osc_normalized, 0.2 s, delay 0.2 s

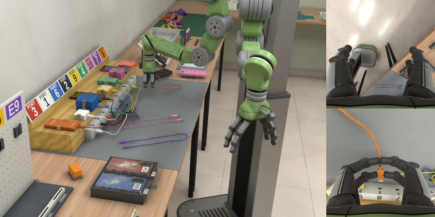R 301 -441 60, -3 1 -100, 37 93 0, 0, tips 18 -8 131, 18 6 131, -18 13 130, -18 -14 130. L 249 578 255, 0 0 -100, 100 10 0, 126, tips 18 74 147, 18 -74 147, -18 -74 147, -18 74 147. Base. Camera 865 1637 893, -27 -87 -41, -96 28 3

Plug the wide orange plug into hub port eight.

[0.117, -0.046, -0.082, 0.001, 0.002, -0.008, 1.00, 0.000, 0.000, 0.000, 0.000, 0.000, 0.000, 0.000, 0.000, 0.000, 0.000, 0.000, 0.000, 0.003, -0.002, 0.000, 0.000, 0.000, 0.000, -1.00, 0.000, 0.000, 0.000, 0.000, 0.000, 0.000, 0.000, 0.000, 0.000, 0.000, 0.000, 0.000, 0.000, 0.000, 0.000]
